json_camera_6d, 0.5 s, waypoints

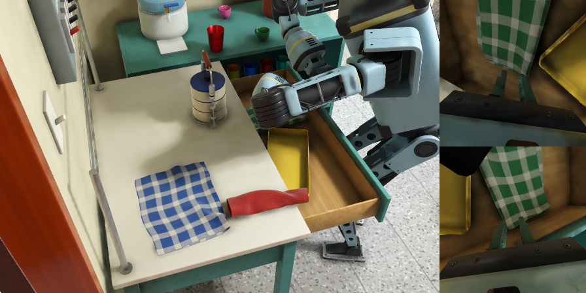R 317 -147 1700, -20 45 87, -22 -89 41, 26. L 148 -111 1669, -21 45 87, 23 88 -41, 26. Base. Camera 1145, -3 -72 -69
{"right": {"position": [0.317, -0.147, 1.700], "rotation": [-0.954, 0.114, -0.277, -0.223, -0.886, 0.406], "gripper": 0.026}, "left": {"position": [0.148, -0.111, 1.669], "rotation": [0.949, -0.114, 0.293, 0.231, 0.884, -0.405], "gripper": 0.026}, "base": [0.000, 0.000, 0.000]}

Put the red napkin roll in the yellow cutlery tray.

{"right": {"position": [0.331, -0.206, 1.583], "rotation": [-0.954, 0.113, -0.277, -0.222, -0.887, 0.405], "gripper": 0.026}, "left": {"position": [0.177, -0.165, 1.547], "rotation": [0.949, -0.114, 0.294, 0.232, 0.884, -0.406], "gripper": 0.026}, "base": [0.000, 0.000, 0.000]}
